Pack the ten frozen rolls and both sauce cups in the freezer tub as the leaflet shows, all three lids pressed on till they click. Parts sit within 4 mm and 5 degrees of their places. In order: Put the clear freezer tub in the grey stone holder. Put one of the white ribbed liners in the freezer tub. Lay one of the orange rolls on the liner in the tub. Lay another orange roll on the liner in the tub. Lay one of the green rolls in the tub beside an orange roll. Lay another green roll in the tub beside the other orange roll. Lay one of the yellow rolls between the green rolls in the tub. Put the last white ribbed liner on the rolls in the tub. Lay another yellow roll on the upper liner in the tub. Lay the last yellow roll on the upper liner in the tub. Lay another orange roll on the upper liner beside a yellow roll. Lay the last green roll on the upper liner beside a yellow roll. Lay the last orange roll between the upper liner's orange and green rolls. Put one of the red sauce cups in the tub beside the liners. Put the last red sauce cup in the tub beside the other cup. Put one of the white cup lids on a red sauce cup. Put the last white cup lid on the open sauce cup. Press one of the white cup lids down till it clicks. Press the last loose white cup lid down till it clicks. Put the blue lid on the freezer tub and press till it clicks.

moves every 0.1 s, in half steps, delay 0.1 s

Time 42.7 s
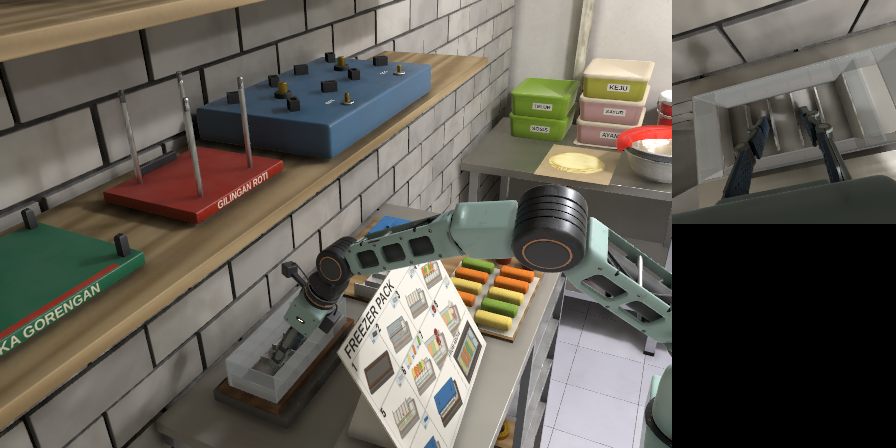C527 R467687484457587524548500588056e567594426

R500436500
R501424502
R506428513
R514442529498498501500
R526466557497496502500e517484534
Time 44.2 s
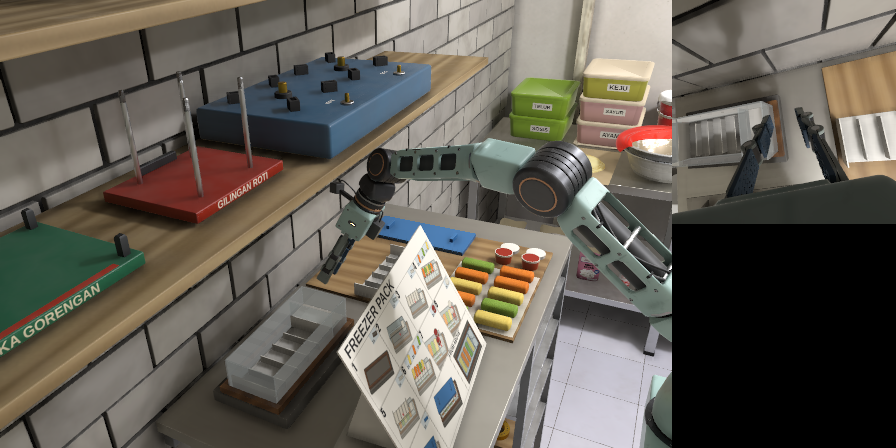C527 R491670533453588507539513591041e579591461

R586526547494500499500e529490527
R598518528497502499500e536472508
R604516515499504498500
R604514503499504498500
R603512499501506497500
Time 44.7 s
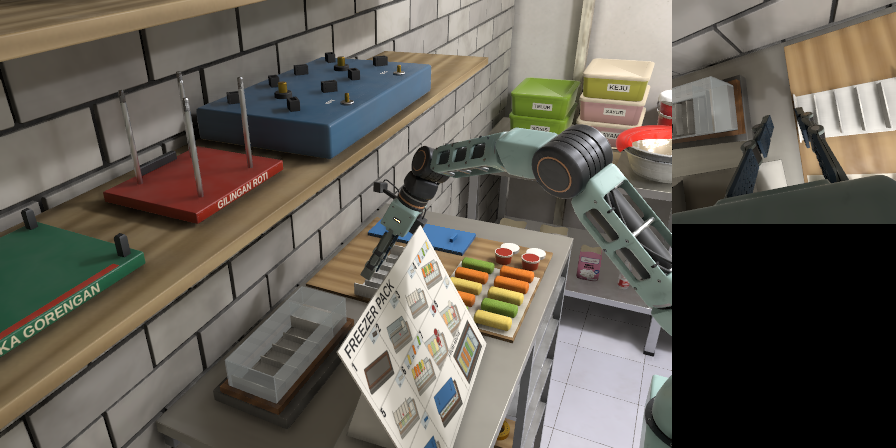C527 R516676543454589505540516590041e588587467

R605512498501506497500
R606510495500504496500
R607512497498506497500
R604512496498506497500
R599512496501506497500
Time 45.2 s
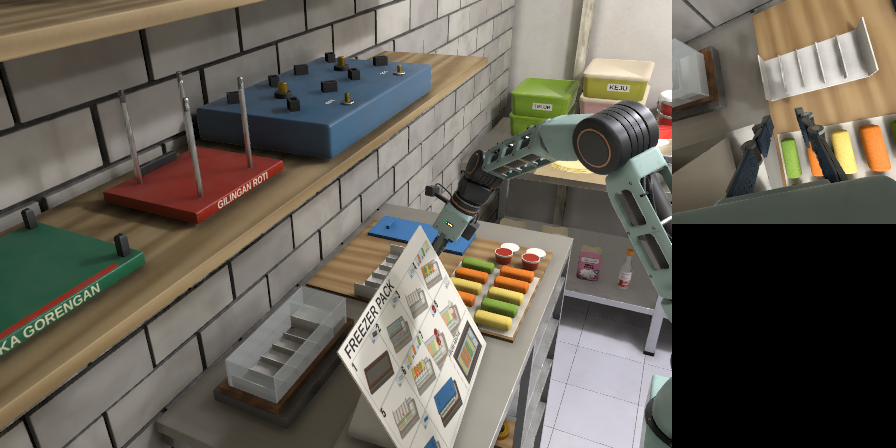C527 R545679542455589508545515588041e602576464

R587514495501504497500e527484490
R563514495
R539516499499502498500
R519510500499502498500
R506504498
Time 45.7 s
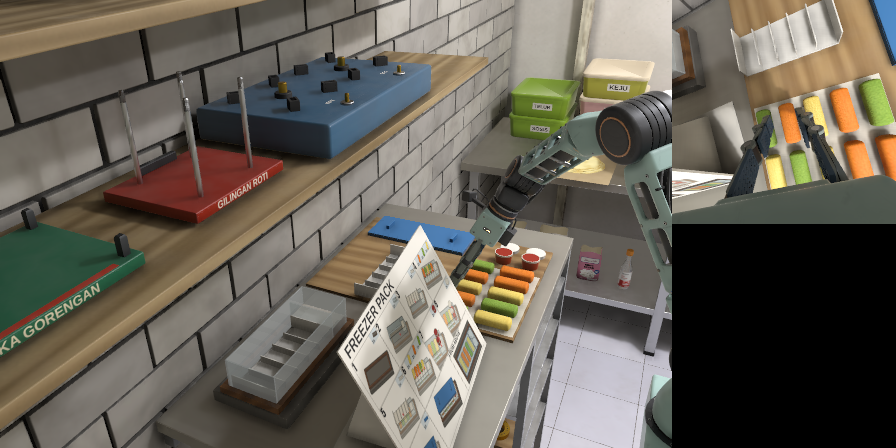C527 R563683541456589510548514586041e609573462

hold
hold
hold
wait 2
R498512501
R498524501
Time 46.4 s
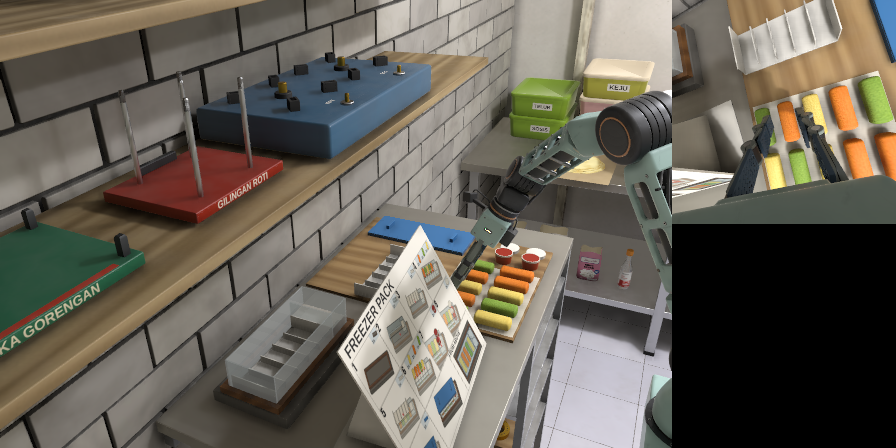C527 R563683541457590510549514586041e609573462

R497532499
R500534500
R500528500
R500520500
R500510500
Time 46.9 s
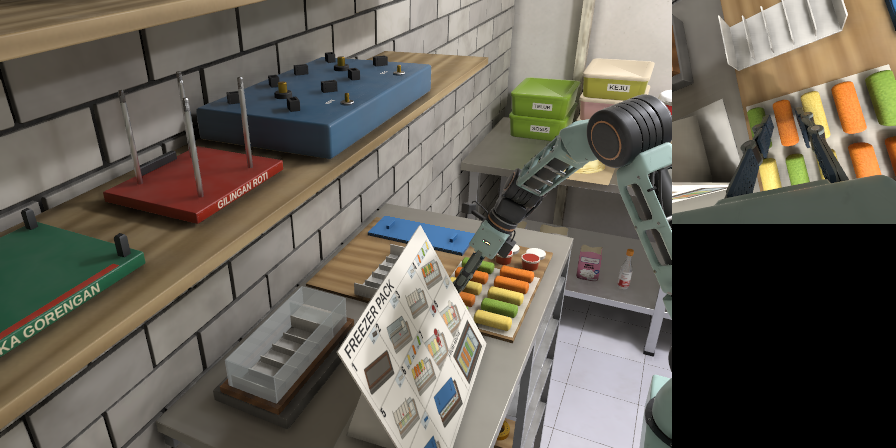C527 R563691541457590510549514586041e607575466

hold
hold
R500498500500500500460
hold
R500500500
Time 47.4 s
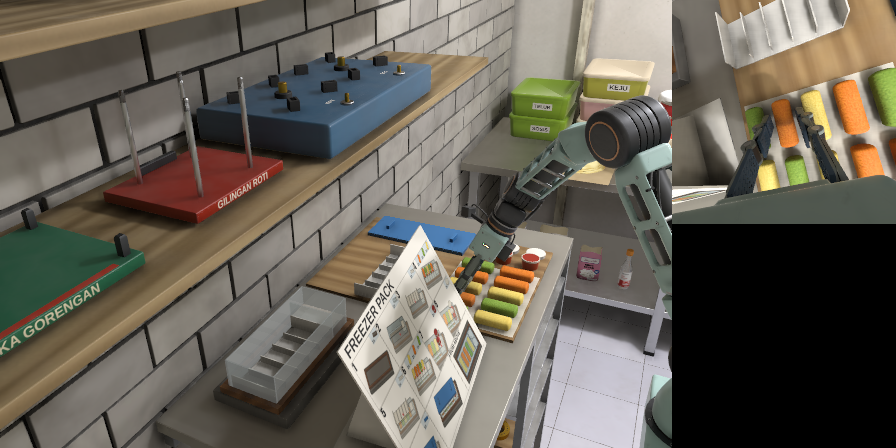C527 R563692541457590510549514586040e607575467

hold
hold
hold
hold
hold
R500480500
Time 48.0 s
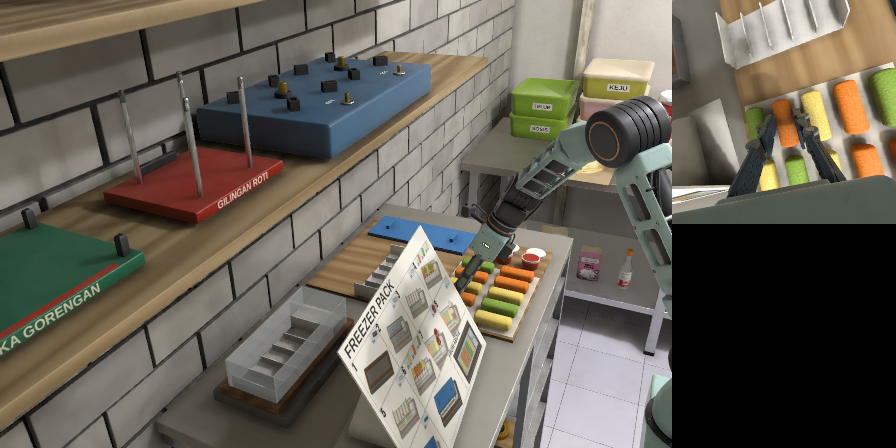C527 R563692541457590510549514586031e607575467

R497456499
R481434500498500501500
R460430497496496500500
R431442496491494501500
R405456492488494503500
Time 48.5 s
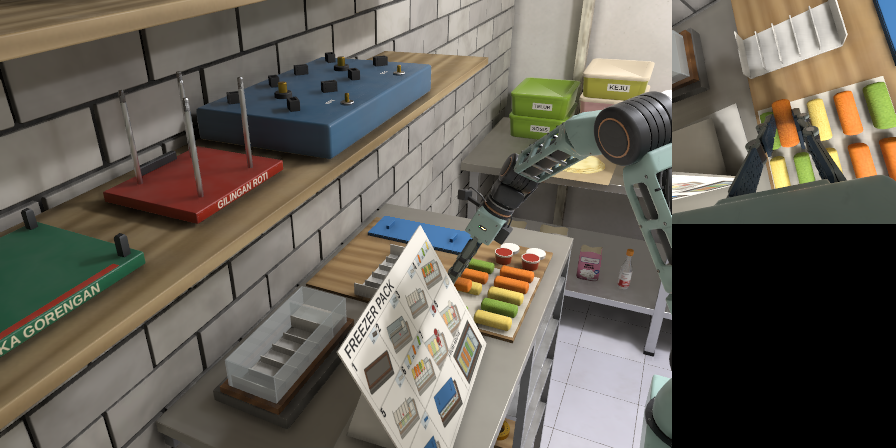C527 R559679541457590508548515587031e608573462

R392468490486492504500
R391474488487492506500
R393478487487492506500
R390476487487492506500
R390478487487492506500e449550528
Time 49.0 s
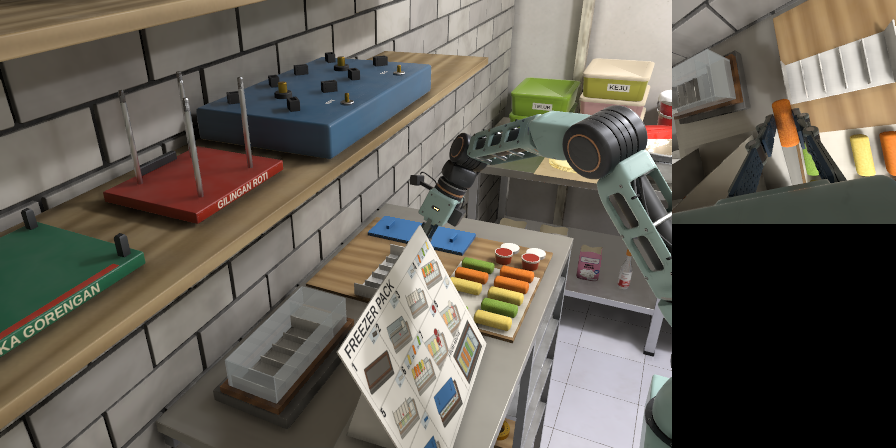C527 R531670538454589493541527587031e598580467

R391480484487494506500
R390482475487494506500
R394484467490496506500
R402486450493498507500
R412488432494502509500
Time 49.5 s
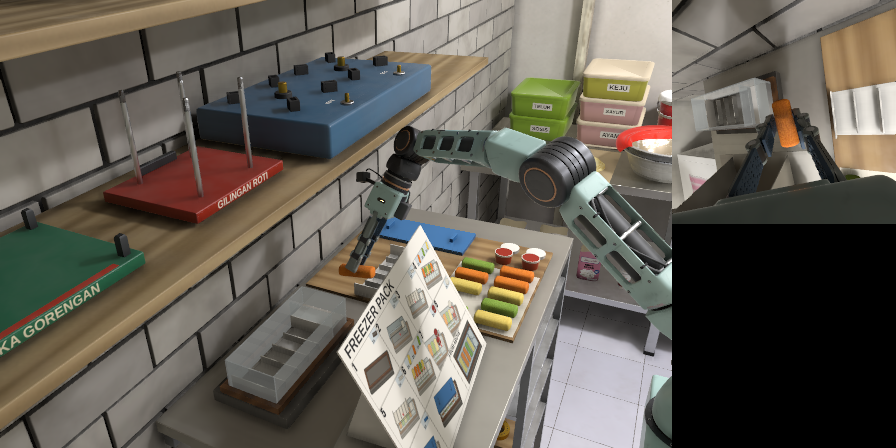C527 R502665532453586480534539586031e584595474

R425490419498504508500
R437494412503506508500
R443494406504506507500
R445496402503506505500
R447498405504506502500e489476434
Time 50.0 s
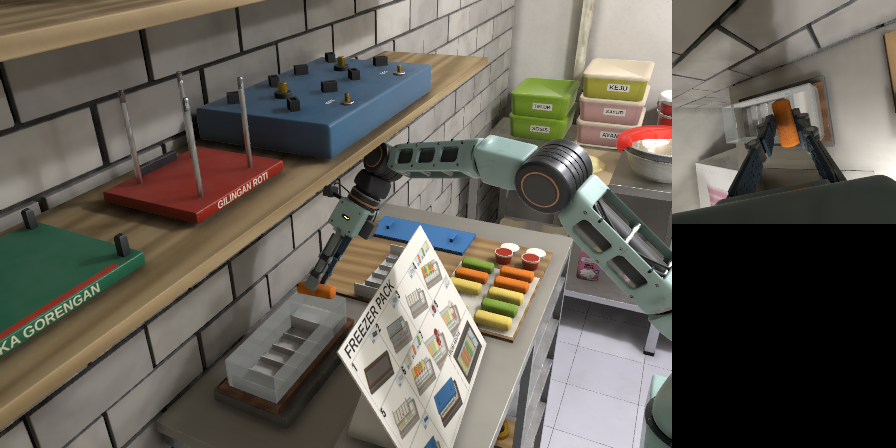C527 R482663510446582481534542584031e580590462

R446500404506506501500
R444500403506508498500
R445502405505510497500
R445502412505508497500
R447504420507506496500
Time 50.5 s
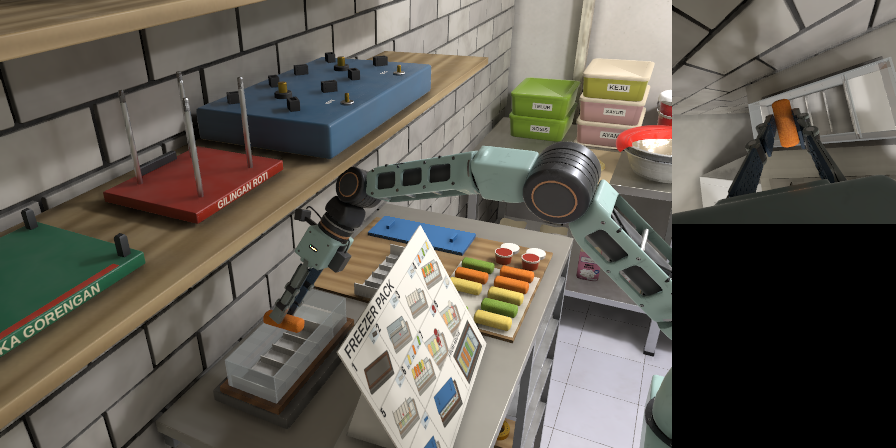C527 R467663483445583488541539583031e576586445

R460506440504506495500
R474510462502504496500
R489506486
R496502493
hold
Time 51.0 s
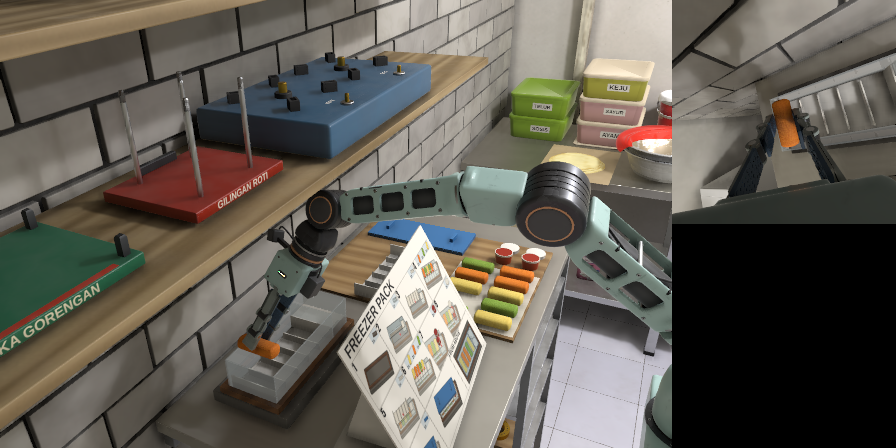C527 R458665470448585493546534582031e571589436

hold
hold
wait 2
R500514500
R500530500499500498500
R500546500
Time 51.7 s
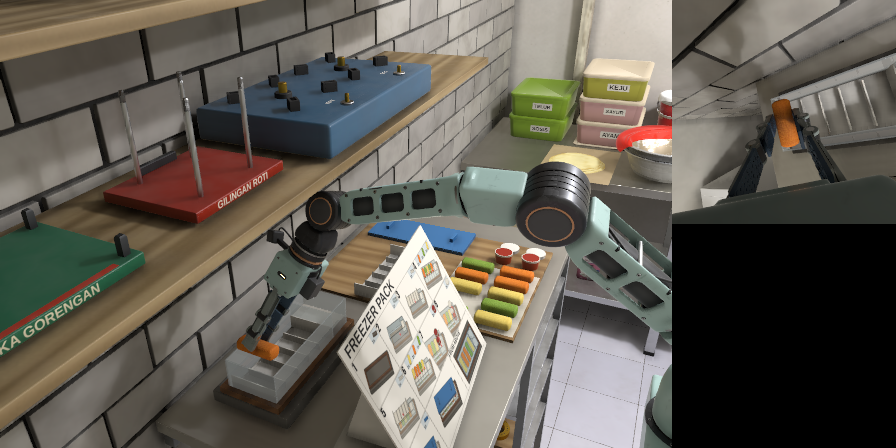C527 R457666469448585493545534582031e571590436

R500552500
R500554500
R499548498
R499534498e490512495
R502522499
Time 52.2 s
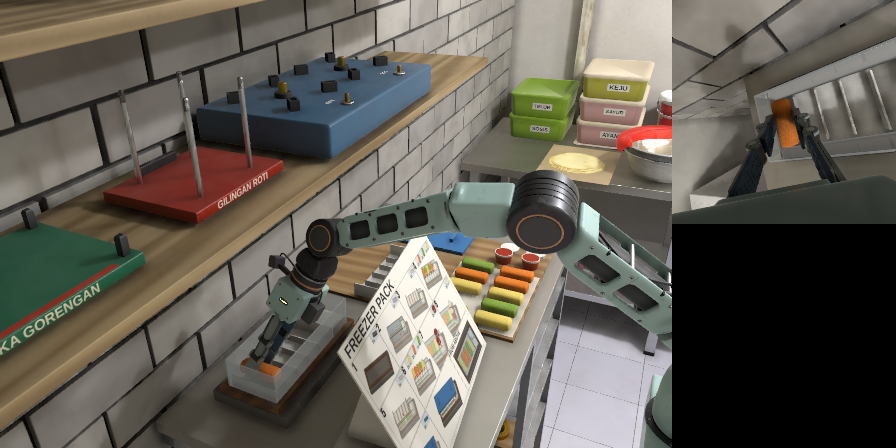C527 R457679469449586493546535582031e568593438

R501512497
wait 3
R500500500500500500510
R500500500500500500505
hold
hold
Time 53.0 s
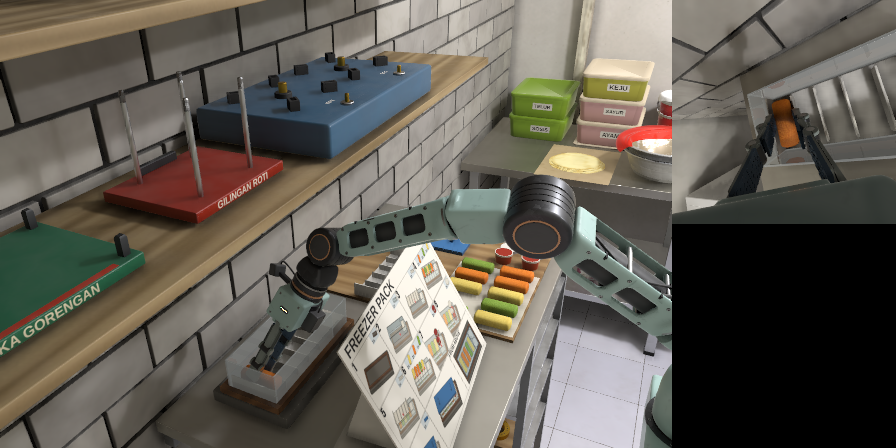C527 R457682469449586493546534582031e567594437

hold
hold
hold
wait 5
R500480500
R500456500
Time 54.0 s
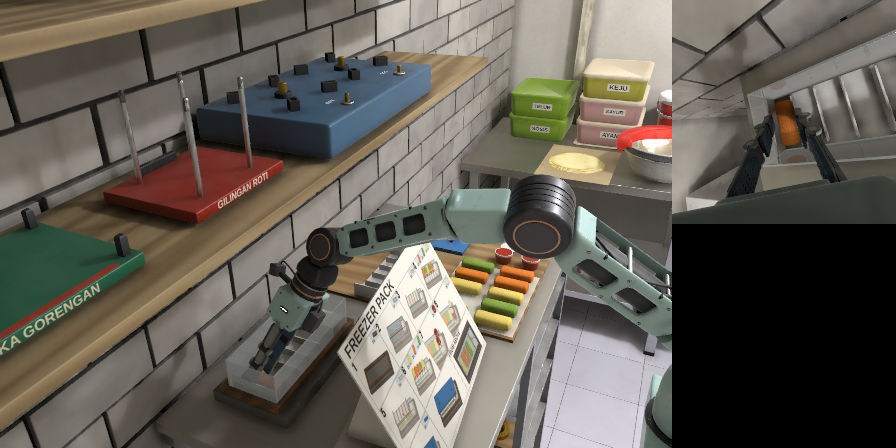C527 R457682469449586493546534582036e567594437

R500434500
R503428505
R513438528503498501500
R528460551504498502500
R540482574505498504500
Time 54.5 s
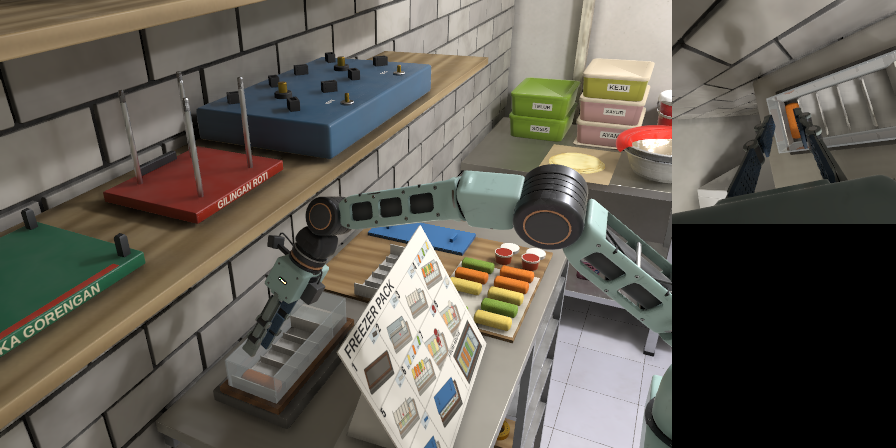C527 R458667471449586493545534583036e571590437

R547492589507496503505
R551498596508496502500
R550502598507498500500
R546500596504498500500
R546502596505496497500e504510540
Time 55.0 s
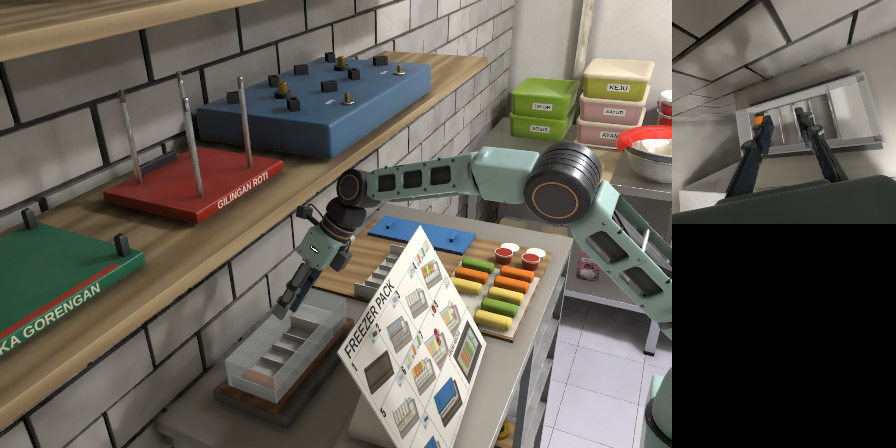C527 R471664495446584497542530586041e577586447

R547506598507498496500
R546508596506498494500
R549514597505498492500
R551518596505498492500
R555520588506498494500
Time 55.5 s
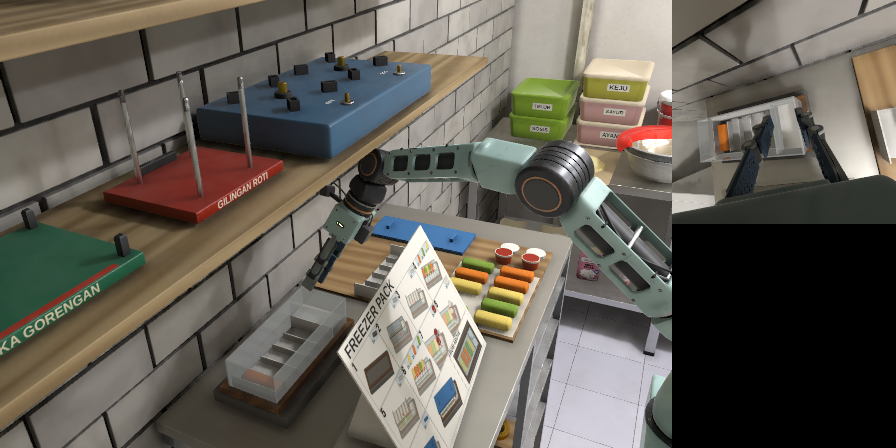C527 R484666521450587500541524588041e578590459

R563520585506498494500
R575522573507500493500
R584522565509502492500
R593518550510502494500e526478500
R598514540510502494500
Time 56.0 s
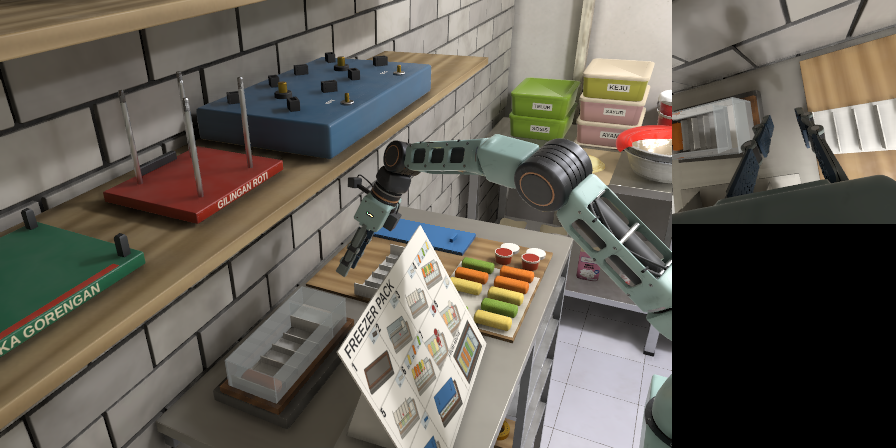C527 R502672543456590505541516590041e583592469

R604514534512504493500
R604512529512504493500
R603512525510504494500
R606512525510504494500
R605512524510504494500
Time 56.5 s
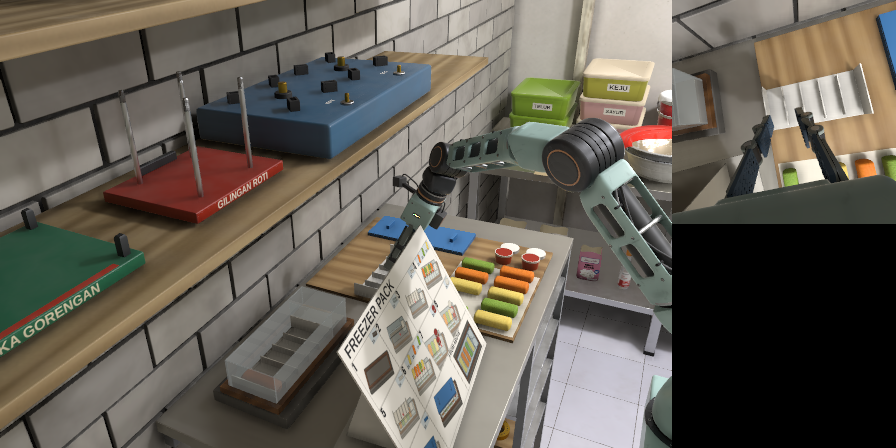C527 R530676552461591516545504589041e593583466

R608514524510504494500
R606512525510504494500
R605512524512504493500
R601514521510504494500e526486496
R590514519507504493500e522490501
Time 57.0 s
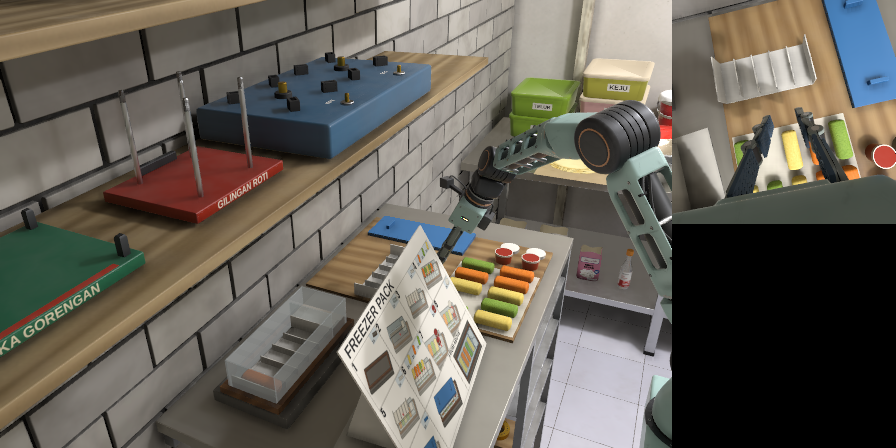C527 R559679559466590527548492587041e604576465

R565514516506502494500e517494504
R539514509505500497500
R521512503
hold
hold
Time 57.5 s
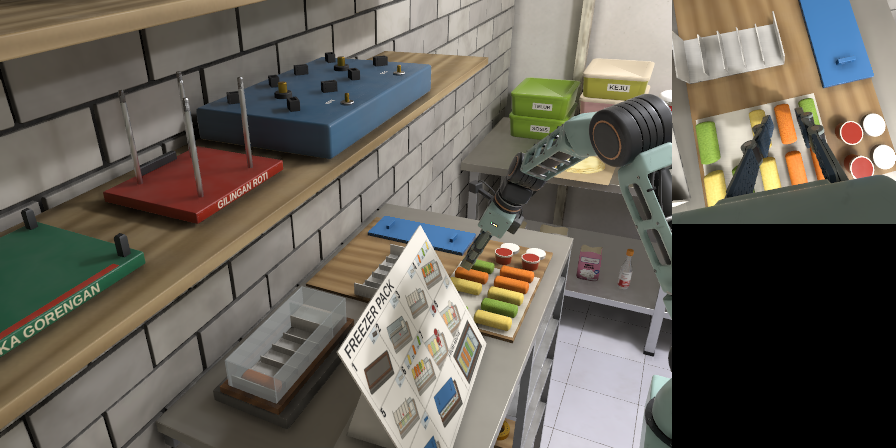C527 R574683562469590532549486586041e608575466

R500500500
hold
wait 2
R500512500
R502524499
R502534499
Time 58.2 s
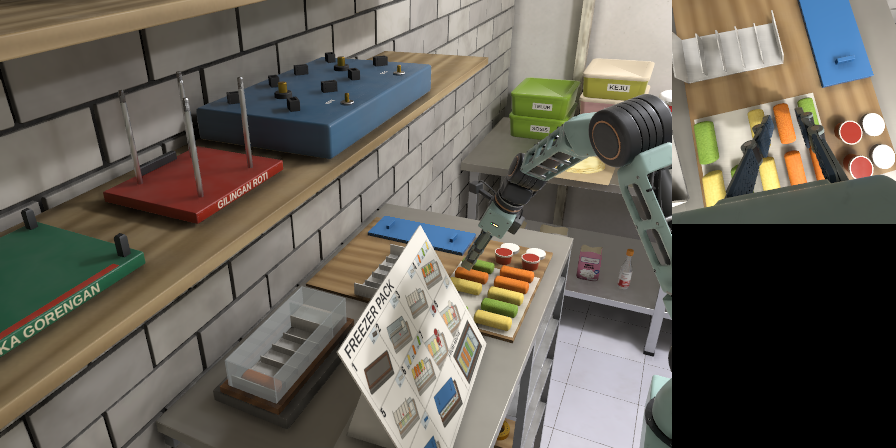C527 R575684562469590532549486586041e608575467

R500534500
R499528498
R500518500
R500508500
R500504500
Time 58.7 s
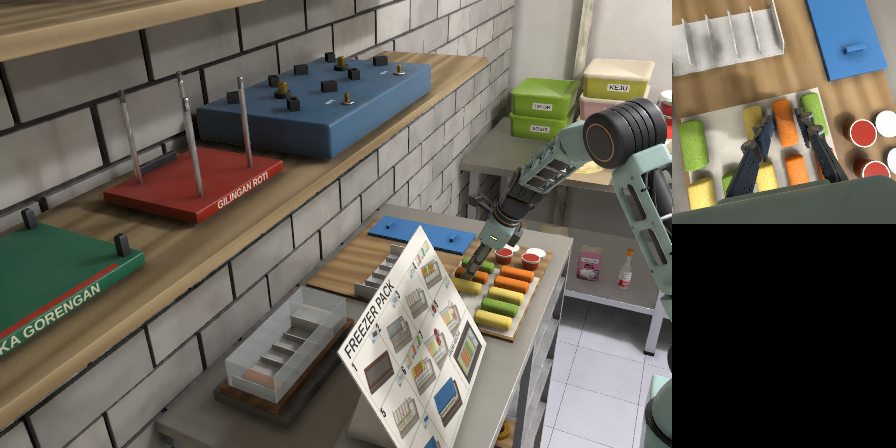C527 R575691562469590532549486586041e608577470

hold
hold
R500500500500500500460
hold
hold
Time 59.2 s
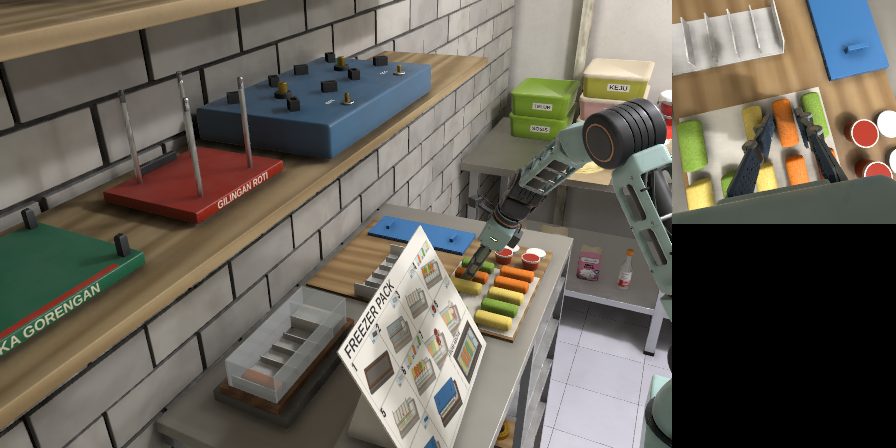C527 R575692562469590532549486586034e608577470

hold
hold
hold
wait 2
R500480500
R497458499
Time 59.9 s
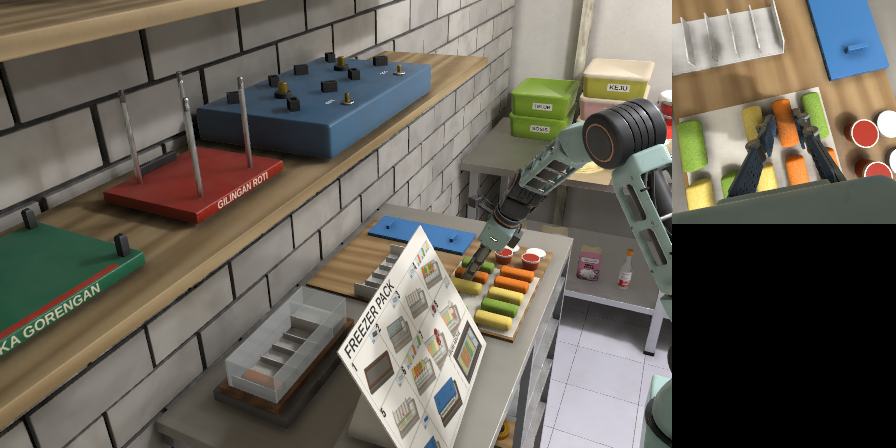C527 R575692562469590532549486586031e608577470

R485442498
R466440498502500499500
R436454496503500498500
R410472493503500498500
R398488491505500497500
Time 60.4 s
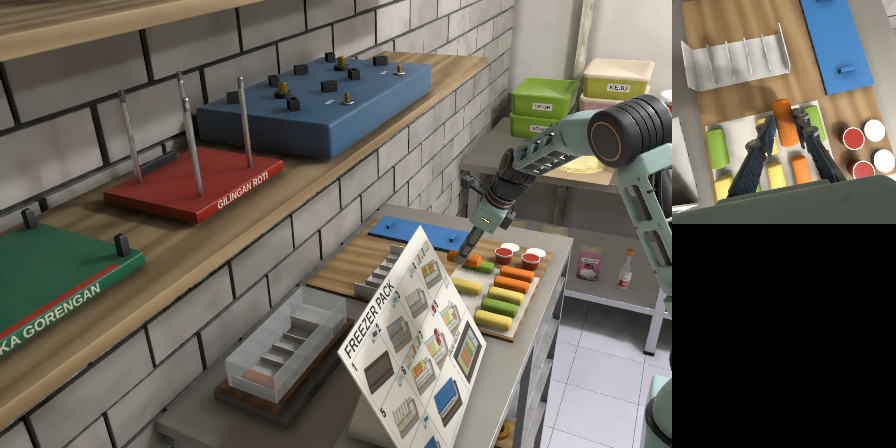C527 R567679561470590533549485586031e606574464

R395494491506498498500
R394496489e443524484
R395496491504498500500e441528485
R394498489506498498500
R394500486507500500500
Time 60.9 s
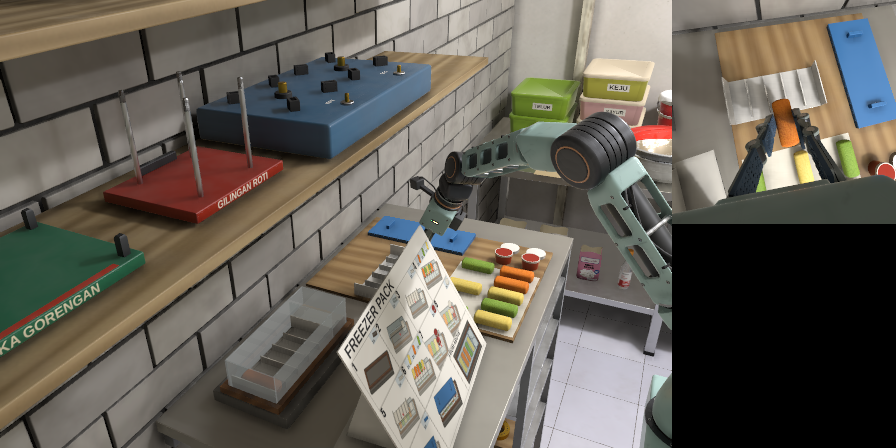C527 R539677559471589535547481586031e591581460

R394498482507500500500
R395494476507500500500
R401488468506500498500
R407480457506500498500
R420470444509500499500
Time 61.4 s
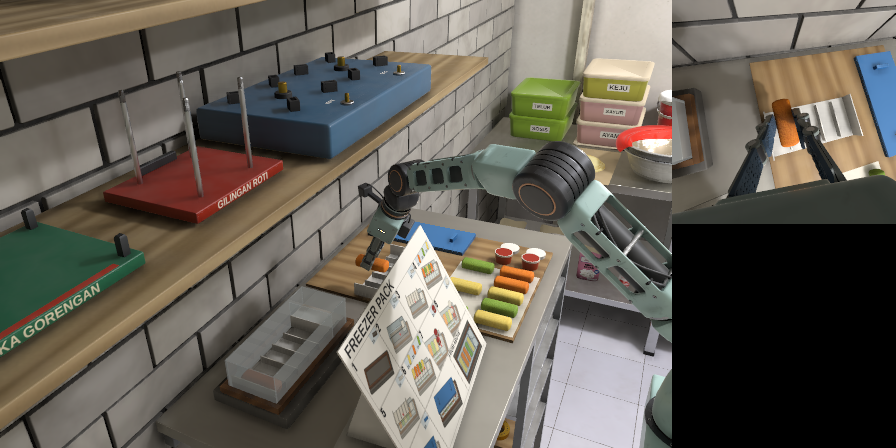C527 R511676553473588540547476585031e576590454

R430464431509500499500
R441460421507500500500
R447464415507502500500e484500430
R453470411507502500500e486502426
R455476406506500498500
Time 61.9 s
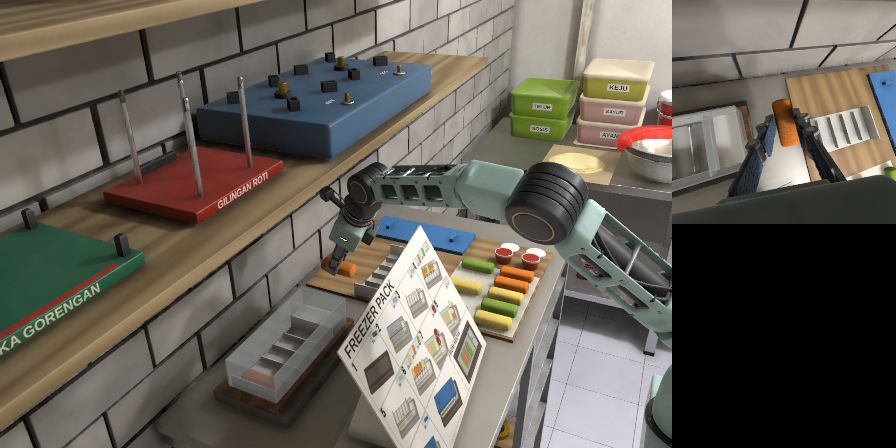C527 R492667534474585546548470583031e570592439

R455484406505500497500
R451492408
R450500413500500496500
R454504423498498494500
R466510446
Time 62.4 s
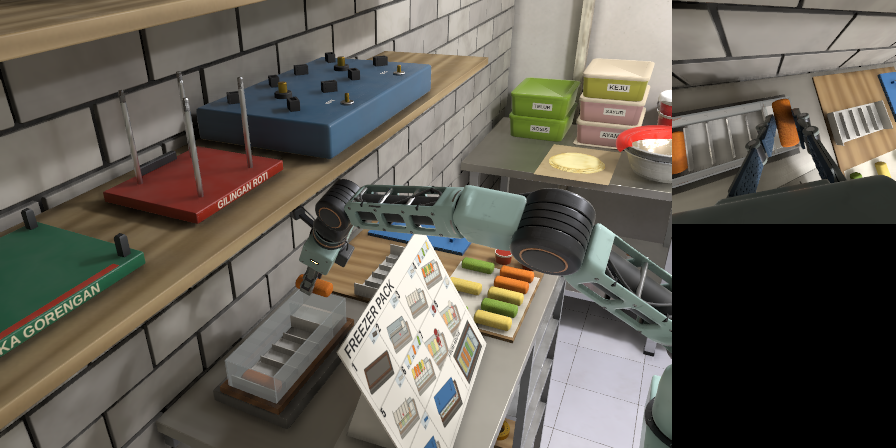C527 R479663508476584549547466581031e567594423

R479512466496500498500
R489508483
hold
R499500498
hold
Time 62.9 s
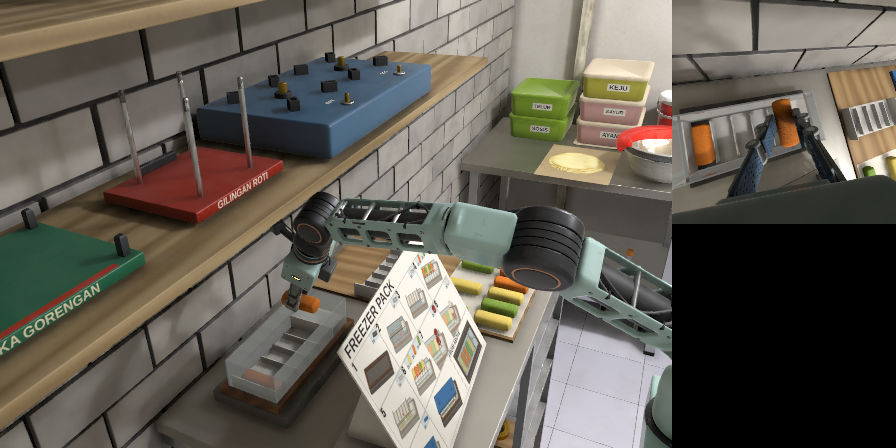C527 R474665500479585548546466582031e564598421

hold
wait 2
R502514499
R502530499499500498500
R502546499
R501554502499502498500
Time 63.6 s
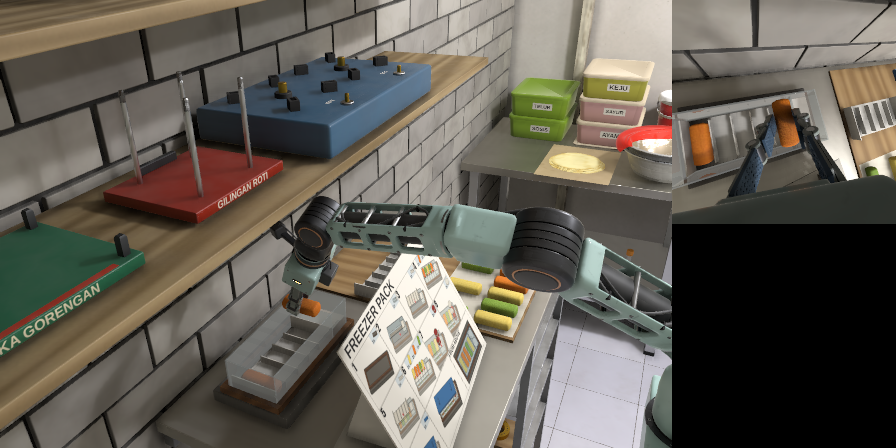C527 R474668499479586547546466582031e563599421

R503556501e485522491
R501550502
R501538502
R501524502
R502512499
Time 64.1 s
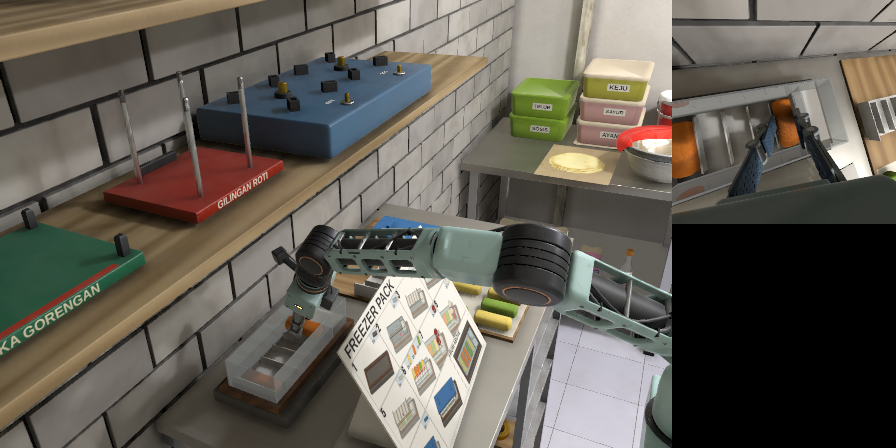C527 R474682500480586547546466582031e560604419

hold
hold
hold
R501498502500500500510
R500500500500500500504
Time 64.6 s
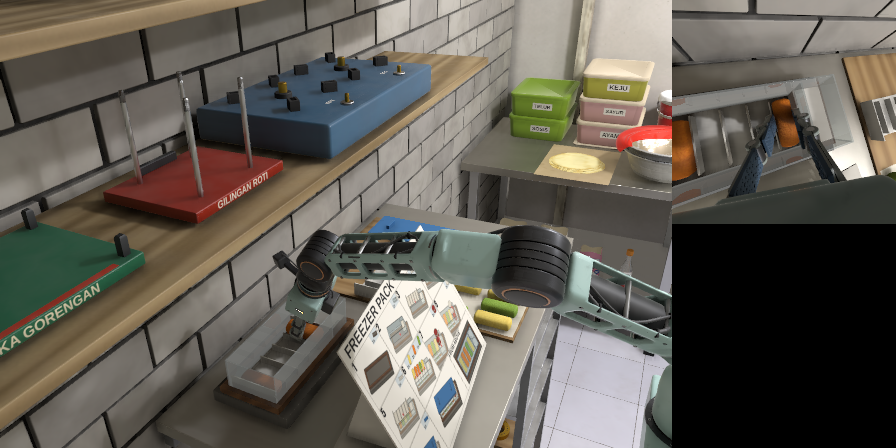C527 R475683500480586547546466582031e560604419

R500500500
hold
hold
hold
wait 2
R500480500
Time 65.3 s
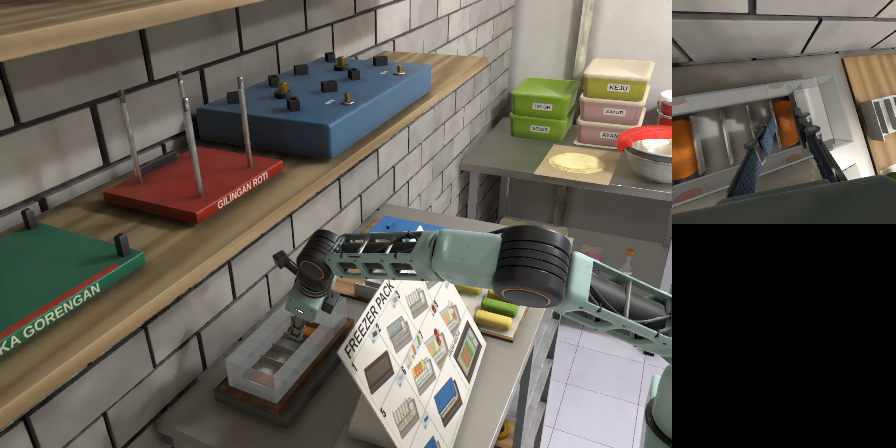C527 R475683500480586547546466582035e560604419

R500458500
R500434500
R502426506
R513436525498498504500
R527460547495498508500
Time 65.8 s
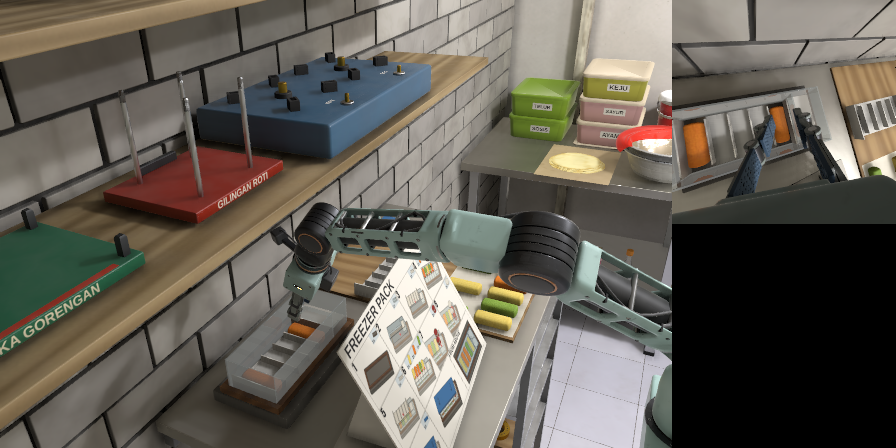C527 R475669501479586547546466582035e562600421

R540482571495496510500
R547496589492494510506
R547504598489494509500e524476572
R545512597486494509500e519490578
R544522593485494507500
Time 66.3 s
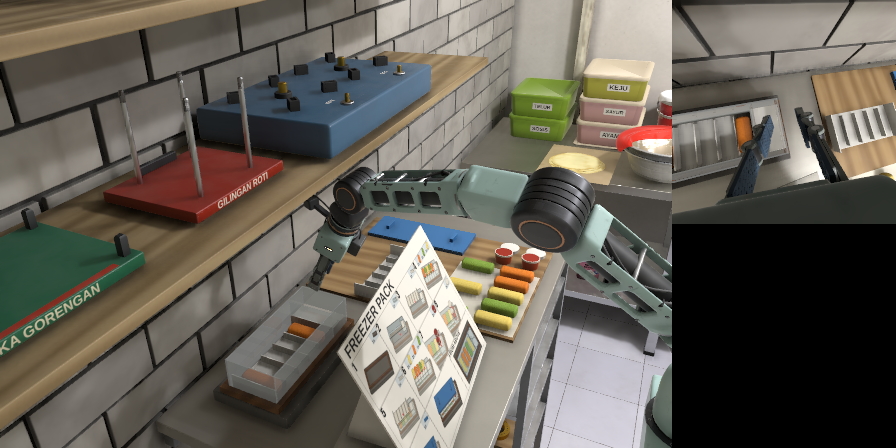C527 R486666522470587539545477586041e570590434

R548532588486494504500
R555542579487494506500
R565548570488496507500
R580540549488498507500
R594532528490498506500
